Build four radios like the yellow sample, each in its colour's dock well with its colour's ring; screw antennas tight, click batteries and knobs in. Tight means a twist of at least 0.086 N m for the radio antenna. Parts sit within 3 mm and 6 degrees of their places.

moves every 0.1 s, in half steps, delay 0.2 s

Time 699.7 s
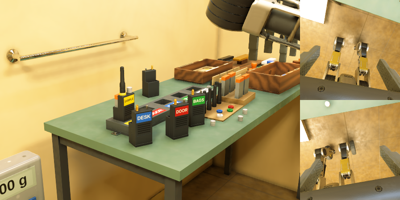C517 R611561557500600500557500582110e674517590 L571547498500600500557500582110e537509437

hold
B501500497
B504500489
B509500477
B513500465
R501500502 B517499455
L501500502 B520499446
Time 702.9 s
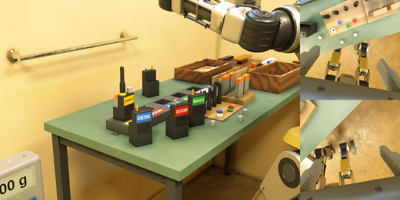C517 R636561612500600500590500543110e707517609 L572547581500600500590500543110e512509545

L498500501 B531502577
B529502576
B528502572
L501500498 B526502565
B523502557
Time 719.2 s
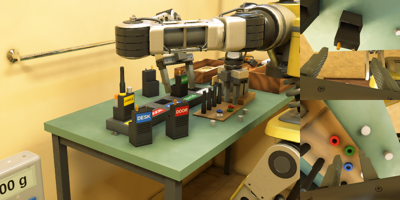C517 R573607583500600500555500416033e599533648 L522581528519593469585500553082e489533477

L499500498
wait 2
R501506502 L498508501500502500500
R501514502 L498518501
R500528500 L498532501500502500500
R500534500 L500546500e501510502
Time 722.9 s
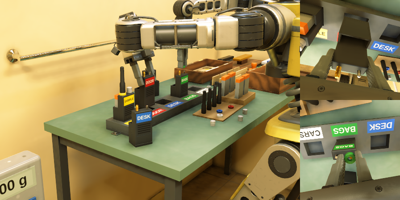C517 R528579608500600500445500416020e591520642 L496584568529593476562501578058e486534509

hold
hold
R501510498e500498500 L499510498
R503520495e500502500 L501522498
R503528495 L502530499
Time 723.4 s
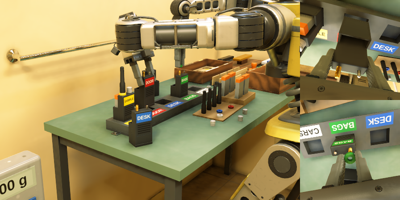C517 R527579609500600500443500418020e591520642 L496585568529593476562500578058e486535509

R501530498 L500532500
R500528500 L500530500
R500524500 L500528500
R500514500 L500518500
hold
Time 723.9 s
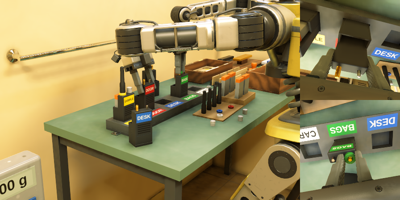C517 R527586608500600500444500417020e590523642 L496593568529593476562501578058e486538509

R500504500
hold
R500504500500500500510 L500502500502500499512
R500504500500500500509
hold
hold
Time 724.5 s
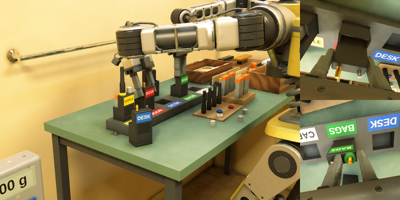C517 R527587608500600500443500418029e590523642 L496594568529593477562500578070e486539509

R500500500 L500498500
R500488500 L500488500
R497474503 L500472500
R488466516502504501500 L500452500
R471470532505510505540 L503440497
R449482557508516508540 L517452485501500502500
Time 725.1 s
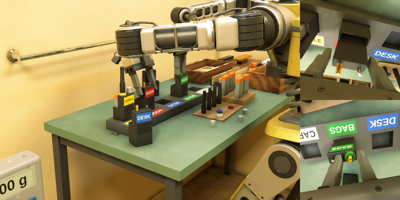C517 R527583609500600500443500418029e590521642 L497590568529593477562500578070e486536508

R429494576511522510540 L537474474503500503500e496482470
R419500587511524512517 L563494481506498507500
R418502590511526512500 L586508496506498509463
R423502586511524512500 L601518513507498511500
R432502573511520512500 L608520528507498511500
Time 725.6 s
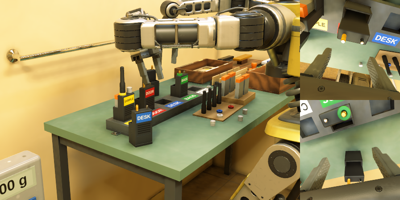C517 R508580629493599510428501431082e583521636 L509582564524595481562500579055e485533503

R452502554509516510500 L612522535507496511500
R469502533504510507500 L613522537509496510500
R484502517 L613522537508498508500
L611522537508498508500e530502593
R500500500502500501500 L611522537509496510500e540500599
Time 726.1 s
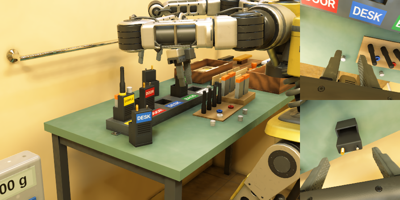C517 R497581641488598516420500441082e576524628 L539588573515598488560501580033e489536521

L610526540509496510500e551508600
L601538546509498510500
L588550552509498510500
L569556552509496510500
L552554548508496508500
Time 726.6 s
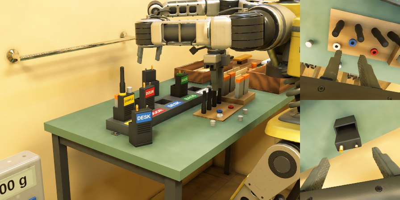C517 R497580642487598517420500441082e576524628 L567598585505600496558501581033e504539548

L532542535505498505500
L518526522503500503500
L507512511502500501500
hold
hold
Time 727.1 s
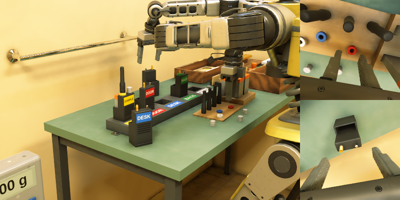C517 R497581641487598517420500441082e576524628 L576607593500600500557500582033e514543557

hold
R500506500 L500506500
R500516500 L500516500
R502534499498500499500 L500528500
R502548499 L500534500
